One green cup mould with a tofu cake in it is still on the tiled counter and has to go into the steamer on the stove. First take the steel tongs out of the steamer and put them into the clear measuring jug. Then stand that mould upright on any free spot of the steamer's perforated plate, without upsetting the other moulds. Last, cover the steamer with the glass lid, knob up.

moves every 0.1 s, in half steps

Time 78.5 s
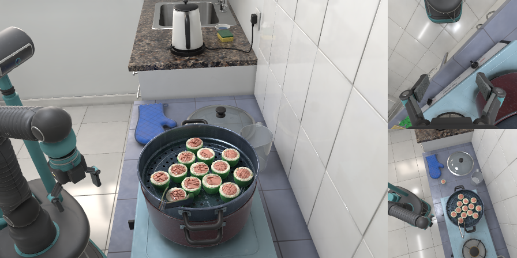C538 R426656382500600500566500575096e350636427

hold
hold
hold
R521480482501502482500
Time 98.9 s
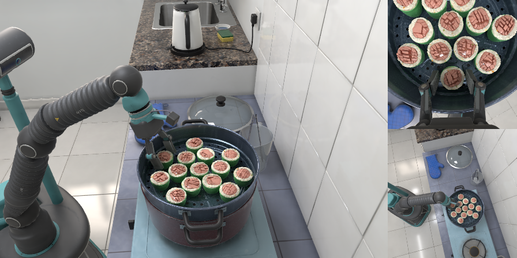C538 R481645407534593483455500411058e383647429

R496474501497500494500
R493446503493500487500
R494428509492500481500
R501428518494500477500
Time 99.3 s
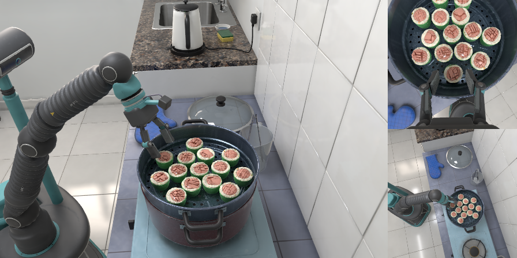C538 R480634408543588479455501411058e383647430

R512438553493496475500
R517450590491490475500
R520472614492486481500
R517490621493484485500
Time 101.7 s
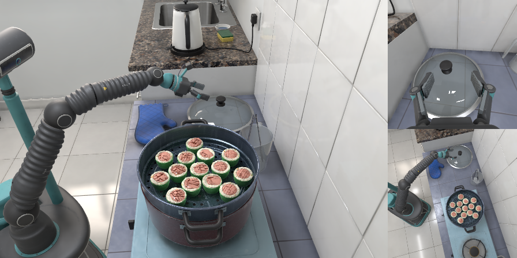C538 R512677543587544520522500402079e383654473

R526530538502490491500
R518516521503494493500
R512508510501496496500
R507506505
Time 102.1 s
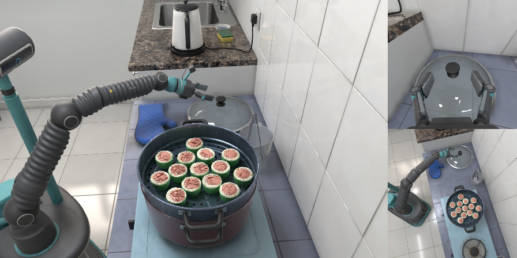C538 R515680548588541524526500403079e387657476

hold
hold
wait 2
R519516503500500500496
R538532509500500500489
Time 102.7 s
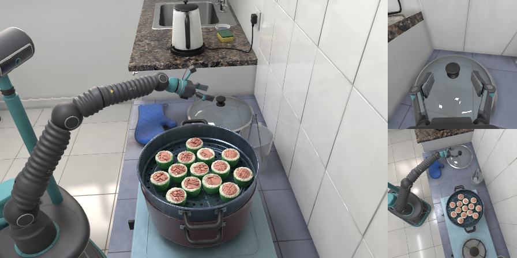C538 R517682548588541524526500404079e388659477

R549542511
R547532511502500500485
R541524511
R534518510
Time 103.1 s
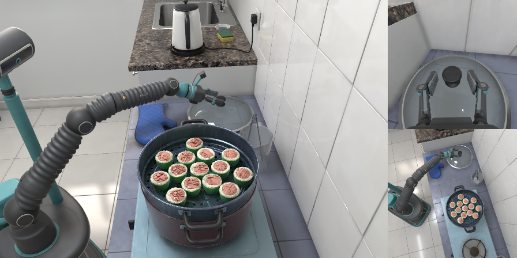C538 R526689550588541524526500404064e397668481

R526512507
R519510504
R511504502
R504500499
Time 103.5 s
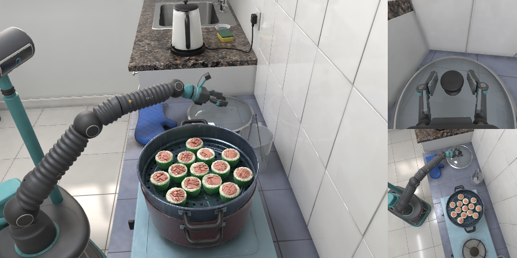C538 R531692552588541524526500404064e401673483

hold
R500498498500500500470
hold
hold
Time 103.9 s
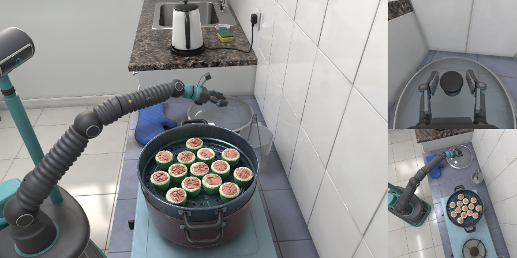C538 R531691551588541524526500404060e401673483

R498500500
hold
hold
R500498498
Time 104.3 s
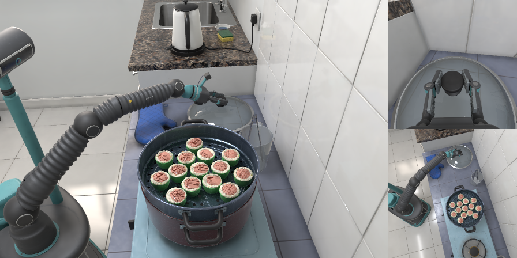C538 R531691552588541524527500404044e401673483

R500486492
R501470484
R500456478
R498448478
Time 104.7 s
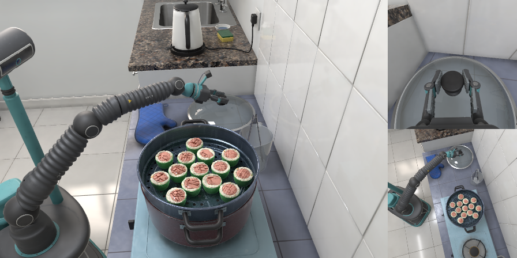C538 R532686548588541524526500404044e401672481

R499456482
R499468486500500498500
hold
hold
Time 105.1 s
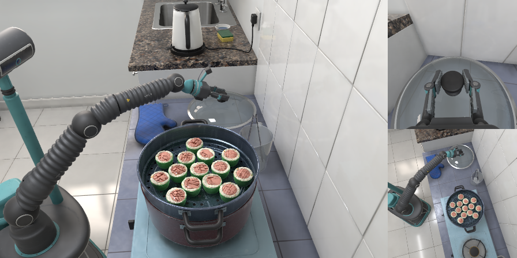C538 R532682546588541524526500404044e400671480

R498494498
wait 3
R498494498
hold
hold
R493468487502502500500
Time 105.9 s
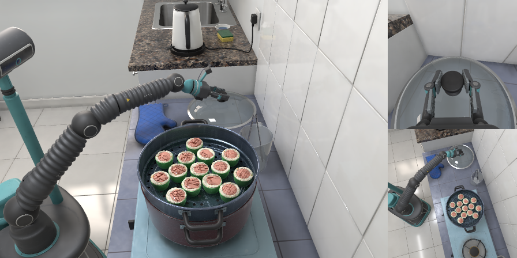C538 R532681546588541524526500404044e400670480

R487442474502506500500
R478414459502508500500
R474406450500510500500
R471400446500510498500
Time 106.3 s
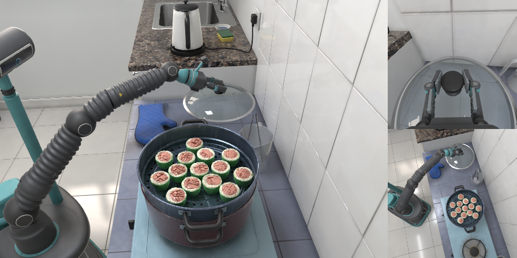C538 R528664537589541518520500402044e397666477

R471404446498510498500
R468402441498510498500
R468408439498510498500
R465410435498510498500
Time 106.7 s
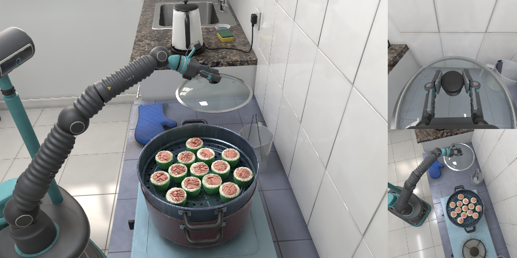C538 R521645524591541511513498401044e393661473

R466412431498510498500
R468414427497510496500
R469418422499512496500
R470422418500514498500
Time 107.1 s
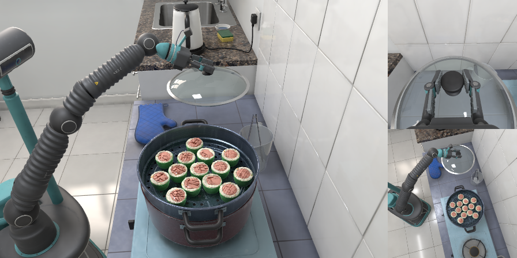C538 R514628509592540503505497400044e389656468

R471426414500514498500
R474434409501514496500
R478440405501514496500
R481446400502514498500
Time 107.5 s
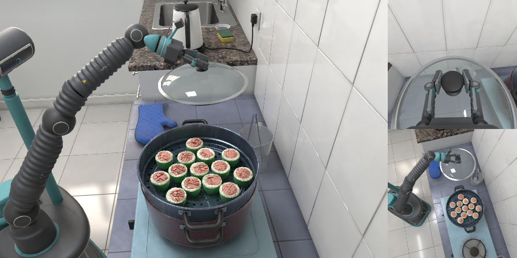C538 R509615489592538494495497400044e387652462

R484454397502516498500
R487462390502516498500
R491470390502516500500
R493476387502516500500
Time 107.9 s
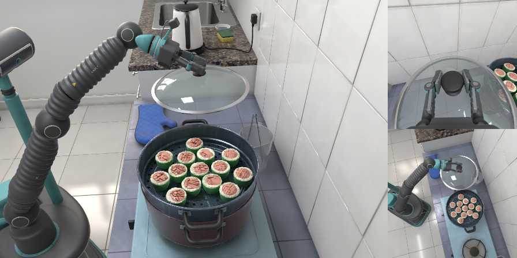C538 R507608466591538484483499401044e385649454

R493482389502516500500
R493486387502516500500
R495492387500516502500
R497498387500516502500
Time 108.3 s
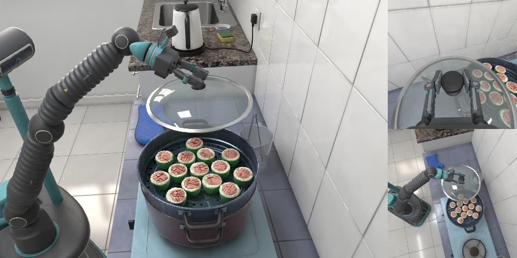C538 R506606442588539474472499404044e383647446

R497502387500516500500
R497506387500516500500
R495508387500514502500
R495512389500514502500
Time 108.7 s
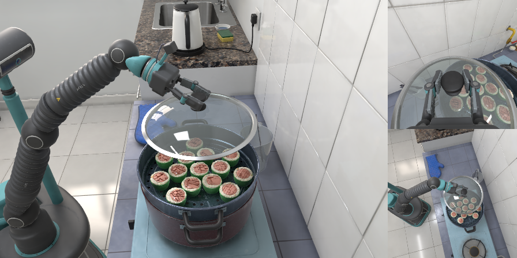C538 R506608417585540465462500407044e382646438

R495512391500516502500
R495512401500514502500
R496512415502512500500
R497508442500508500500
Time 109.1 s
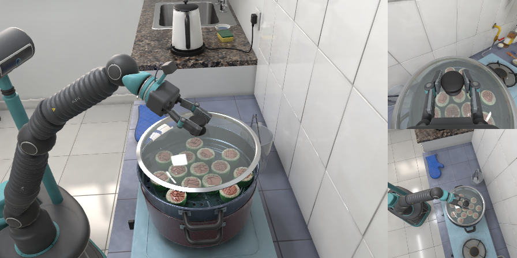C538 R506611399581540458454500411044e382646431

R498504466500506500500
R499500482
R498498490
R499498496
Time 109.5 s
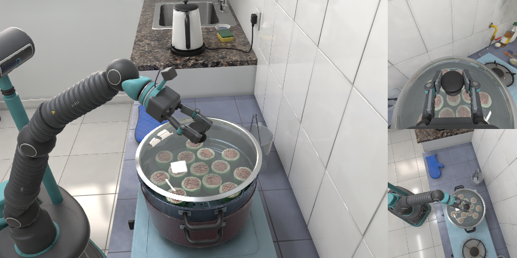C538 R506612393580541456452500412044e382646430

hold
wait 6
R496502501
R496508501
R496508503
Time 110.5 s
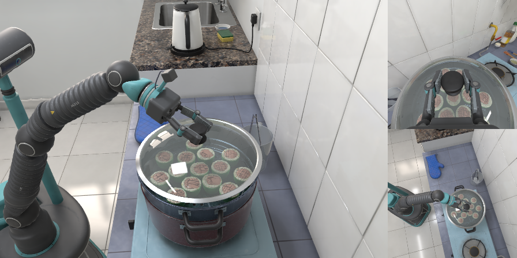C538 R506613393580540456452500412044e381646430

R494508503
R496508501
R496508501
R498506500
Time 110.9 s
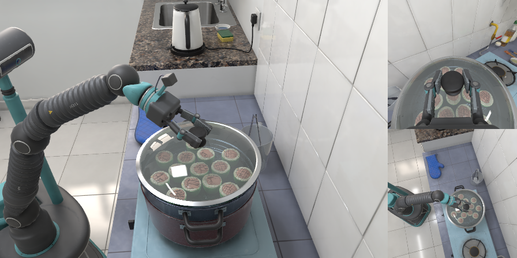C538 R505616394580541456452500412044e378644430

R496504501
R498504500
R498506500
R498506500
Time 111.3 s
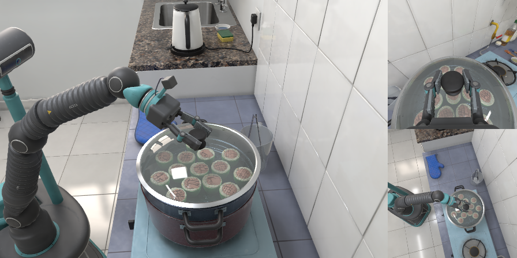C538 R505618394580541456452500412044e376643431

R498508500500500500518
hold
hold
hold
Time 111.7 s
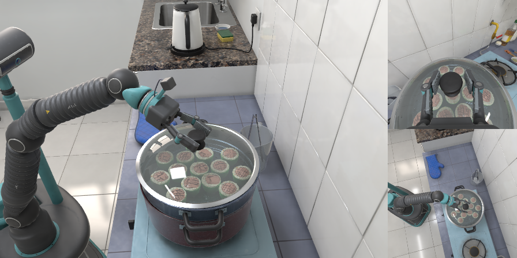C538 R505618394580540456452500412054e375643431

hold
hold
hold
hold
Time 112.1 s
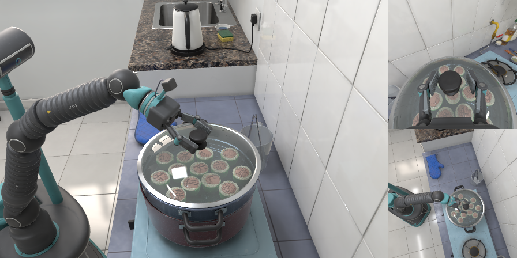C538 R505619394580541456452500412062e375643431

hold
hold
hold
R502500498
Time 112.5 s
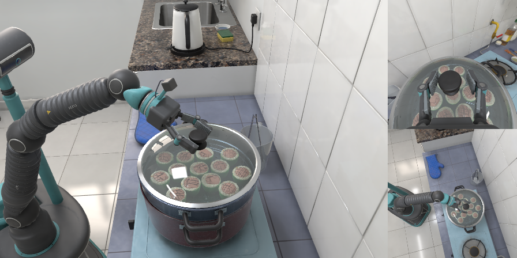C538 R505619394580541456452500412062e375643431

hold
R500500500
hold
hold
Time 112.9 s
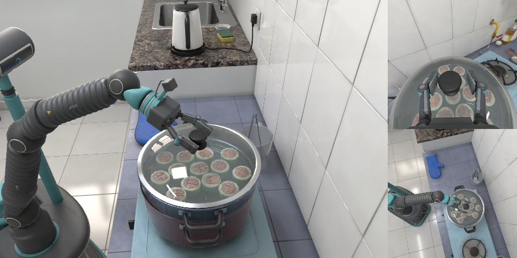C538 R505619394580541456452500412062e376643431

R476484513500500500506
R452466526500500500515
R426446539
R421444544500500502521
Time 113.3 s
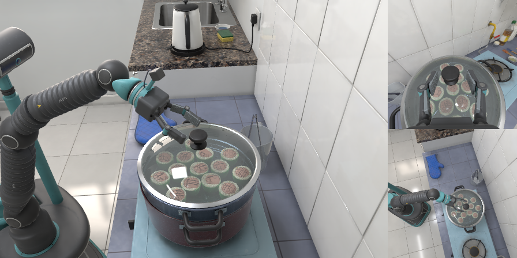C538 R499614397580540456452500412062e368640433

R424444541
R441458532500500500513
R459472520
R474482513
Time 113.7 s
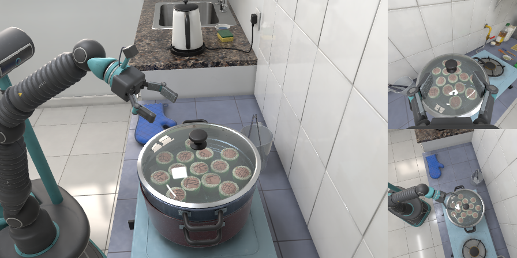C538 R483603406580540456452500412084e359637435

R489492506
R493494505
hold
hold
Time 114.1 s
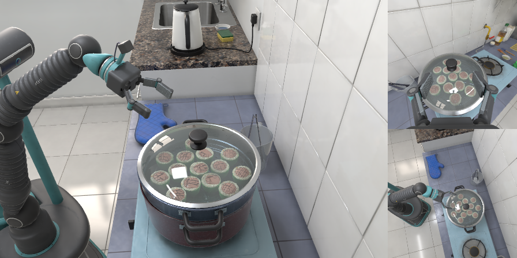C538 R481602407580540456452500412084e358637436

hold
hold
hold
hold
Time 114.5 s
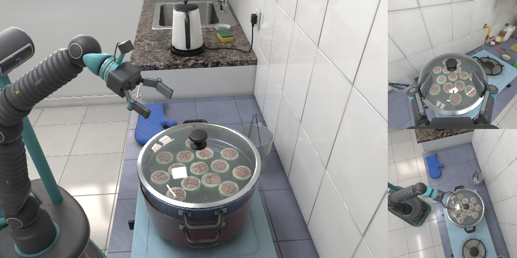C538 R481602407580540456452500412084e358637436

hold
hold
hold
hold
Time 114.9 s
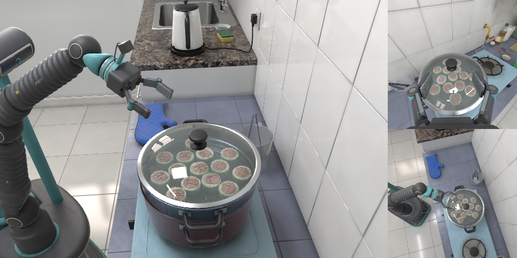C538 R481602407580540456452500412084e358637436

hold
hold
hold
hold
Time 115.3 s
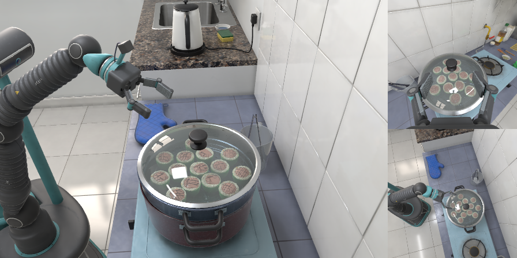C538 R481602407580540456452500412084e358637436

hold
hold
hold
hold
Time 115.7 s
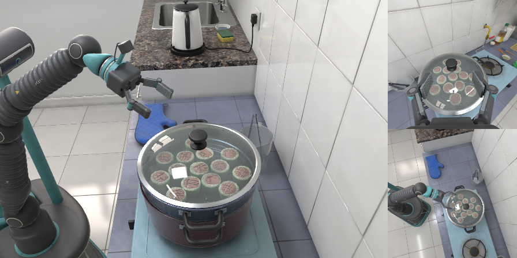C538 R481602407580540456452500412084e358637436

done
